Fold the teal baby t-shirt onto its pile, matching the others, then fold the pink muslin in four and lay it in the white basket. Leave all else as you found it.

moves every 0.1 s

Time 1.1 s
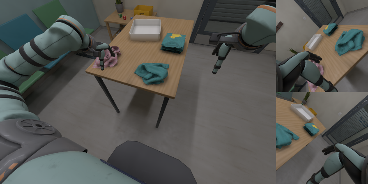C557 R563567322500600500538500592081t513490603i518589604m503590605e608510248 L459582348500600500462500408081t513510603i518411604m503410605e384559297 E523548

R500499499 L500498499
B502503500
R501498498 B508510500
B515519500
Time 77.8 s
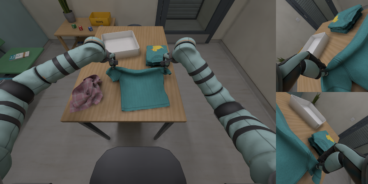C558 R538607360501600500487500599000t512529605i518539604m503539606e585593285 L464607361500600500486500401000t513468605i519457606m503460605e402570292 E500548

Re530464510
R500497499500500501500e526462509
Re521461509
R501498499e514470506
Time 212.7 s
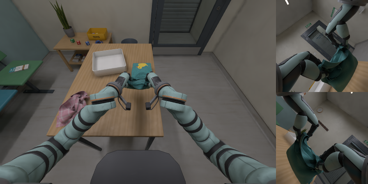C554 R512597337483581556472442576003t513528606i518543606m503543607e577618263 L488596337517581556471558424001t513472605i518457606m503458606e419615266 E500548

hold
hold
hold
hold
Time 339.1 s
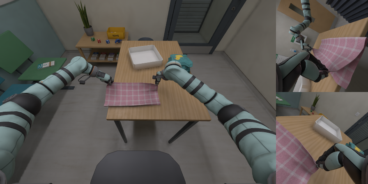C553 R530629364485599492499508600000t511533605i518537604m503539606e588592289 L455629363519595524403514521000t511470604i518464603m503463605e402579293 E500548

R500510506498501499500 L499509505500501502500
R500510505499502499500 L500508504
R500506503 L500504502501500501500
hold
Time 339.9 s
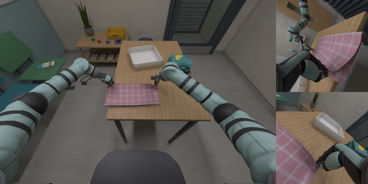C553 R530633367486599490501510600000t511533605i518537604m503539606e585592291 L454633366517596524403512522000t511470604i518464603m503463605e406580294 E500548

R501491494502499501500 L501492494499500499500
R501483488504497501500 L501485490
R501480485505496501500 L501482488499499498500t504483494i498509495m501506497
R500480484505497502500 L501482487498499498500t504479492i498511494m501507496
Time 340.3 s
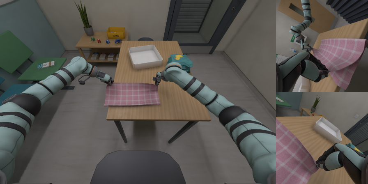C553 R530627362485599496496504600000t511533605i517537603m503539606e590593288 L455628362519596523403515521000t511470604i518464603m503463605e401579292 E500548

R500481485505497502500 L500483488498499498500t505476489i497513492m502508495
R501482486505496501500 L500483488498499498500t505473487i497516490m502509494
R501484484504497501500 L501484486498499499500t505475488i497515491
R501485482502498501500 L501485483t504480492i498511494m501507496
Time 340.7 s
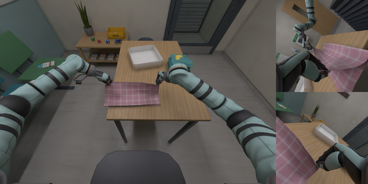C553 R530620357483599502492497600000t511533605i517537603m503539606e595593284 L455622357520596520403517519000t511469604i518464603m503463605e395577289 E500548

R500485481501499500500 L500485481499501500500t505477489i497513492m502508495
R500485481502499500500 L500485480498501499500t505474487i497516490m502509494
R500486481502498500500 L500485481t506471485i497518489m501510493
R500486481501498500500 L500486482498500500500t506468482i496519487m502511492
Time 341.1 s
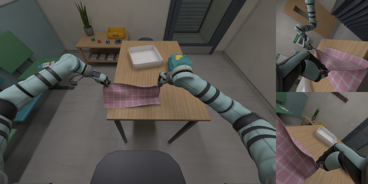C553 R530614348483598505490494599000t511533605i517537603m503539606e599592282 L455615348521596519403517519000t511469604i517464603m503463605e389574285 E500548

R501485481501498500500 L501486482
R501486481502498500500 L501486481499501500500e490489493
R500489481 L500489481498501500500
R500493480501498500500 L500492480497501500500
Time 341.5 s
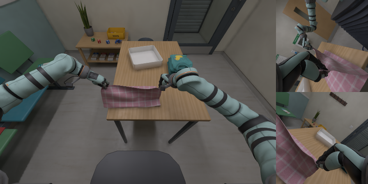C553 R530609340483598507488491599000t511533605i517537603m503539606e603592280 L455611341520597516403517519000t511469603i518464603m503463605e384570281 E500548

R501495480 L501494480t506471485i497517489m501511494
R501494481500498500500 L501494481498501499500t505476489i497514492m501509495
R500494480500498499500 L501494481497501500500t505477489m501508495
R500495480501498499500 L501494481497501500500t505475488m501509494
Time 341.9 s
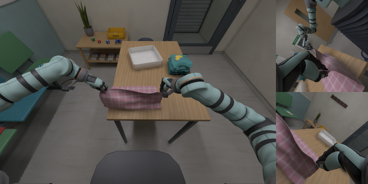C553 R531608333483598507485491598000t511533605i517537603m503539606e606591277 L455609333521597513404518519000t511469604i518464603m504463605e380568277 E500548

R501495480501498500500 L500494480497500500500t505472486i497516490m501510494
R501495482 L500495482498500500500t505473487m501509494
R500498494 L500498494t505472486m501510494
R500501506 L501502506t505473487m501509494
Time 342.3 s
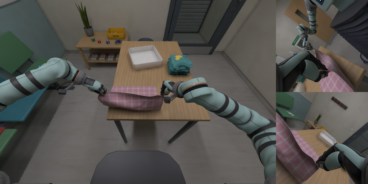C553 R531607328483598508484489598000t511533605i517537603m503539606e608591275 L455608328521597511404518519000t511469604i517464603m504463605e378566275 E500548

R500503512499500500500 L501503512501500500500t504480492i498511494m501507496
R500504513499501500500 L500503513502500500500t503485495i499508496m500505497
R500503512499501500500 L500503512502500500500
R501502511499501500500 L500503510502499500500
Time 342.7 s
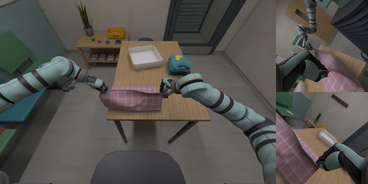C553 R531609333483598506485492598000t511533605i517537603m503539606e606591276 L455610334521597513404518519000t510470604i516463603m502463605e380569277 E500548

R500504511 L500504510502499500500
R500506511500501500500 L500506510502500500500
R501507511500501500500 L500506510502500500500
R501506510500501500500 L501506510502499500500
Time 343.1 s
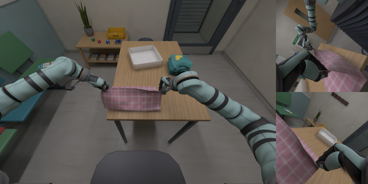C553 R531612338483598505486492599000t511533605i517537603m503539606e604592278 L455613338521597515404518520000t510470604i516463603m502463605e383571279 E500548

R500506510499501500500 L500506510502499500500
R500506510 L500506510502500500500
R500506510500501500500 L500506510502500500500
R500506510500502500500 L500507510502499501500
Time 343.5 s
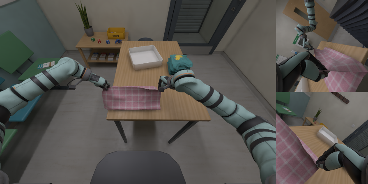C553 R530615343483599504488494599000t511533605i517537603m503539606e602593279 L455617344521596518404518519000t510470604i516463603m502463605e386574281 E500548

R500507510 L500507509502499501500
R500507509499501501500 L501507508
R501507508 L501507508501500500500
R501507509 L500507509502500500500
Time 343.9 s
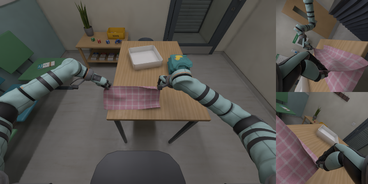C553 R531619348483598503489495599000t511533605i517537603m503539606e600594280 L455621348521596519403517519000t510470604i516463603m502463605e389576283 E500548

R500508509499501500500 L500507509
R500507508 L500507508
R500507508 L500507508501499500500
R500507509499501500500 L500508508
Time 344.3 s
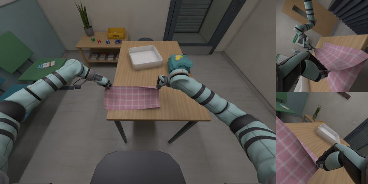C553 R530623352483598501490497599000t511533605i517537603m503539606e598595281 L455625352521596521403517519000t510470604i516463603m502463605e392579285 E500548

R501507509 L500508508502500500500
R501507509499501500500 L500507509
R500507509499501500500 L501507508
R500507508498501500500 L500507508
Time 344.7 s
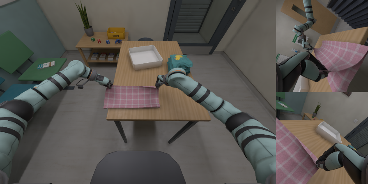C553 R530627356483599499492499600000t511533605i517537603m503539606e595595283 L455629356521595522403517519000t510470604i516463603m502463605e396581287 E500548

R500508507497500500500 L500507508
R500508508498500500500 L500507508501499500500
R500507508498501500500 L500507508
R500507508497501500500 L500507508
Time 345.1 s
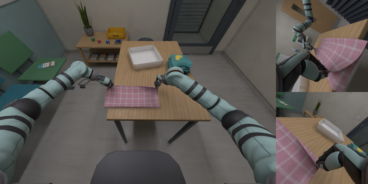C553 R530631360483598496492503600000t511533605i517537603m503539606e592595285 L455632360521595522403517519000t510470604i516463603m502463605e400582290 E500548

R500507508497500500500 L501507507501500501500
R501507508498500500500 L500507507
R501507508498501500500 L500507508
R500506507498501500500 L500506507501499500500
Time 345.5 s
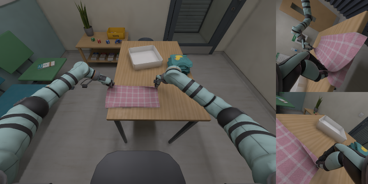C553 R530635364483598491493508599000t511533605i517537603m503539606e589594287 L455637364521595523403517519000t510470604i516463604m502463605e405584292 E500548

R500503504 L500503503
hold
R500498499500500500500
hold
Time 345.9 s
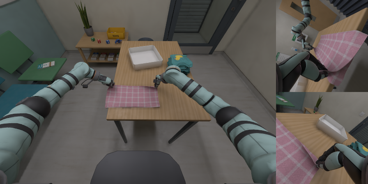C553 R530636365483598490493509599000t511533605i517537603m503539606e588594288 L455637365521595523403517518000t510470604i516463604m502463605e406584293 E500548

hold
R500501501499500500500 L500501500501501501500
R500503502498500499500 L500502502
R500504503 L500502502500501501500
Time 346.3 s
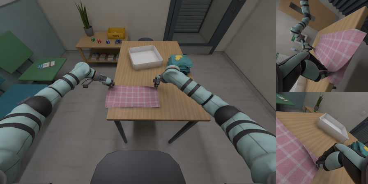C553 R530637366483598489493510599000t511533605i517537603m503539606e586594289 L455638366520595524403516519000t510470604i516463604m502463605e407584293 E500548

R500504503499500499500 L500501502500501501500
R501503503498500499500 L500501502
R501503503498500499500 L500501502501501502500
R500503503498500499500 L499502501
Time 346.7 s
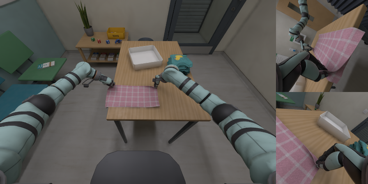C553 R530639368485598486493513599000t511533605i517537603m503539606e584593290 L454640367519595524403514521000t510469604i516463604m502463605e410584295 E500548

R500504503 L499502501
R500504503499500499500 L500502502500501501500
R501503503498500499500 L500501502
R501501502
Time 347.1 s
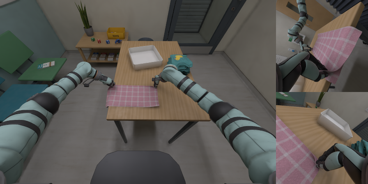C553 R531642369486598483493516598000t511533605i517537603m503540606e581592292 L454641369518595524403513522000t510469604i516463604m502462605e413583297 E500548

L501499499500500501500
hold
hold
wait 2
R501499500 L499498499
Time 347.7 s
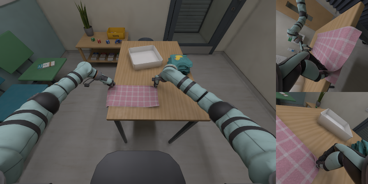C553 R531642369486598483493516598000t511533605i517537603m503539606e581592292 L454642369518596524403512522000t510469604i516463604m502462605e414583297 E500548

R501499501t505529485i498486492m502491494 L498498499t504489496i500505498m501502498
R501498501t503510495i500504500m501504498 L497498500t503498499i502491502m501492500
R501498501t502492499i501512501m501513499 L497498500t503506500i501484502m500486500
R501498502t502488500i501518502m501515500 L498498499t503507500i501482502m500486500
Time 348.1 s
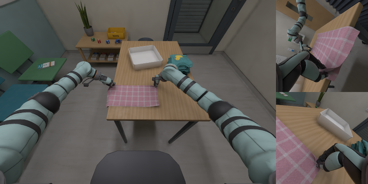C553 R531642370486598483493516598000t511534604i518539604m502542605e581592293 L453642369518596524403512522000t510470604i517460605m503458605e414583297 E500548

R501498502t503487501i500518501m501514500 L498498499t502508501i501485500m501488500
R502498501t501492500i499511500m500507500 L497498500t500504500i500492499
R501498501t500498500i499503500m500502500 L497497500t500501500m501497500
R501497502m500499500 L497497499i500501500
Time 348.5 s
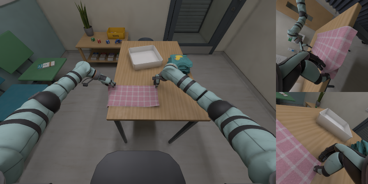C553 R531642371486598483493516598023t513522604i518557605m503557605e580591293 L452642370518596524403512522020t513477604i518444605m504445605e415582298 E500548

R502496503 L495496499i500501500
R502496503i500499500 L494496500
R501496502 L494496500
R501496502 L495496500
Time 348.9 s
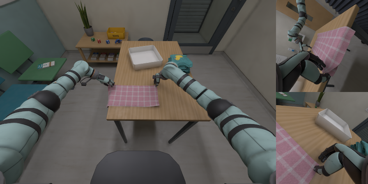C553 R532641373486598483493516598021t513522604i517556605m503556605e579590294 L449641370518596524403512522020t513477604i518445605m504444605e415582298 E500548

R502495502501500500500 L494495499500499500500
R503488500504498500500 L493488497500496499500
R505480496507497500500 L491480495499493498500e475496491
R505476494508497500500 L490476494499492498500
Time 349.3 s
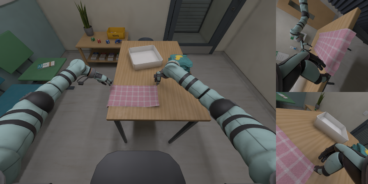C553 R533636373486598488491511599021t513522604i517556605m503556605e583590293 L446636370517595524402514517020t513477604i518445605m504444605e408580295 E500548

R506476495508497500500 L491476493498491498500
R506476495508496501500 L491476494498491497500
R506477494508496501500 L491477494498491497500
R507478491507495500500 L491478491498488497500
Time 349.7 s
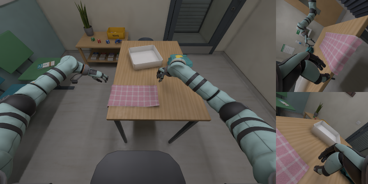C553 R535626372486599500485498599021t513522604i517556605m503556605e590589290 L441626368517596524401517502020t513477604i518445605m504444605e397577290 E500548

R508479486506495500500 L490478488497485496500
R509478483506494500500 L490478485497483495500
R509478483506494500500 L490478485497483495500
R509478483506494501500 L490478485497483495500
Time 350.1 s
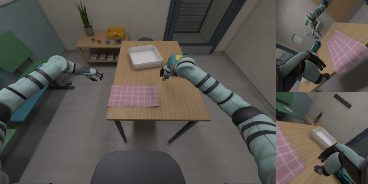C553 R539617366486599509477488597021t513522604i517556605m503556605e600588285 L437617363517596524405522477020t513477604i518445605m504444605e385573280 E500548

R510479483506494501500 L490478486497483495500e478482479
R510479484506494500500 L490478486497483495500e480478480
R509479484506494500500 L490479485497483495500
R509479484506494500500 L490479485497483495500
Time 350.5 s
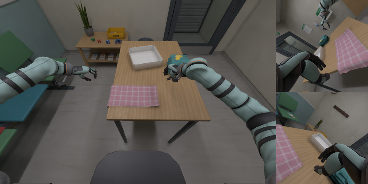C553 R543608360485597517469479593021t513522604i517556605m503556605e608586279 L432608357517595524417527452020t513477604i518445605m504444605e375564270 E500548

R509480484506494500500 L491480487497484496500
R506488490 L495487492498491497500
R502496497 L499495496
R500499500
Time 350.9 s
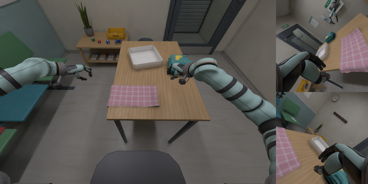C553 R545603356484596522464474589021t513522604i517556605m503556605e612584276 L430603354518595524426529439020t513477604i518445605m504444605e371558266 E500548

L500499500500500500500
hold
hold
hold
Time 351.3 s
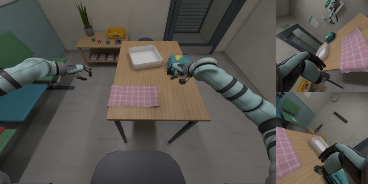C553 R545603356484596521464474590021t513522604i517556605m503556605e613584275 L430603353518595524426529439020t513477604i518445605m504444605e371558265 E500548

hold
B500502499
B500507495
B500514488
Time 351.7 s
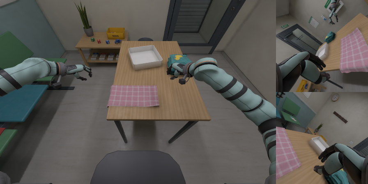C553 R545603356484596521464474590021t513522604i517556605m503556605e612584275 L429603353517595524426529439020t513477604i518445605m504444605e370558265 E500548

B500522482
B501530477
B501537471
B501543465
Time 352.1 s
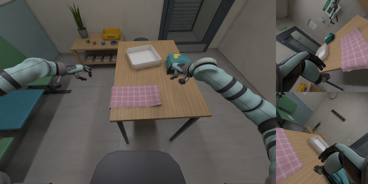C553 R545603356484596521464474590021t513522604i517556605m503556605e612584276 L429603353517595524426529439020t513477604i518445605m504444605e371558266 E500548

B502549461
L500499499 B502555457
B502559453
B503563450
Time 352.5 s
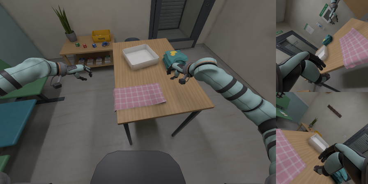C553 R545603356484596521464474590021t513522604i517556605m503556605e609584273 L429603354517595524426529439020t513477604i518445605m504444605e368558268 E500548

B503566447
B503569445
B504570444
B504571444
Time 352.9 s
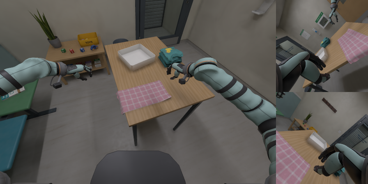C553 R545603356484596521464474590021t513522604i517556605m503556605e612584276 L430603354518595524426529439020t513477604i518445605m504444605e372558266 E500548

B504571444
B503570445
B503567446
B503565448
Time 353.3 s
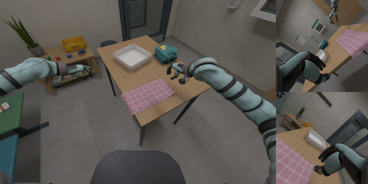C553 R545603356484596521464474590021t513522604i517556605m503556605e613584276 L430603354518595524426529439020t513477604i518445605m504444605e372558266 E500548

B503561451
B503557455
B502552459
B501546463
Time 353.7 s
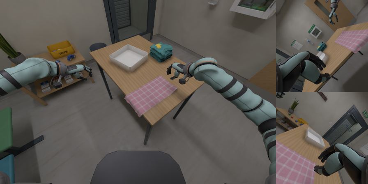C553 R545603356484596521464474590021t513522604i517556605m503556605e611584274 L430603354518595524426529439020t513477604i518445605m504444605e370558268 E500548

B501539468
B501533474
B501526480
B501519485
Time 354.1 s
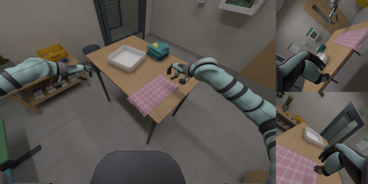C553 R546603356484596521464474590021t513522604i517556605m503556605e614584275 L430603354518595524426529439020t513477604i518445605m504444605e373558266 E500548

B500511491
hold
hold
hold
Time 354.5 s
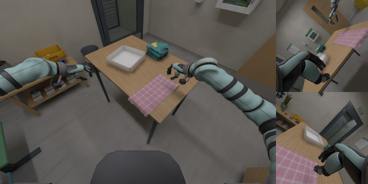C553 R546603356484596521464474590021t513522604i517556605m503556605e614584275 L430603353518595524426529439020t513477604i518445605m504444605e372558265 E500548

hold
hold
hold
hold
